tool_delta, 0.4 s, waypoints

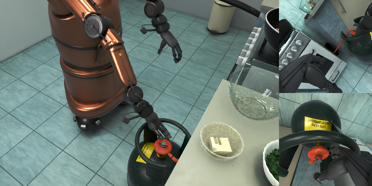R 118 735 487, 52 18 -83, 36 84 41, 77, tips 13 9 105, 18 96 100, 3 101 98, -11 95 99. L 148 565 820, 0 100 0, -77 0 64, 81, tips 13 10 103, 18 -89 104, 3 -89 105, -11 -90 102. Camera 1280, 2 70 71, 100 -3 0

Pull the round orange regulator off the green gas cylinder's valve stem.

R501492501501500500504t500485500i501494505m501490506r500492502 L500501500500500500500
